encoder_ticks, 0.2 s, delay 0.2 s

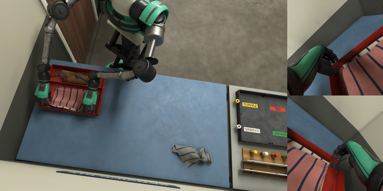R joints 94 5 -148 46 43 7 89, 702 -37 899, 24 15 -96, 80 53 29, 16, tips 15 31 124, 21 62 126, 4 62 125, -13 63 122, -28 65 109. L joints 92 33 -121 98 27 -73 117, 569 169 899, 26 12 -96, -86 -41 -29, 16, tips 15 -31 125, 21 -62 125, 4 -62 125, -12 -63 121, -27 -65 109. Torso joints 326. Base. Camera 674 608 2083, -31 -18 -93, -64 76 7
3122,2101,367,2571,2541,2132,3065,16,15,31,124,21,62,126,4,62,125,-13,63,122,-28,65,109,3094,2425,667,3160,2356,1213,3382,16,15,-31,125,21,-62,125,4,-62,125,-12,-63,121,-27,-65,109,326,0,0,2048

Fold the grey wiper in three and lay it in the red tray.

3166,2128,383,2629,2496,2118,3100,18,15,30,124,21,63,126,4,63,125,-13,64,122,-28,66,109,3130,2443,667,3202,2371,1192,3376,18,15,-30,125,21,-63,125,4,-62,125,-12,-63,121,-27,-65,109,327,0,0,2048
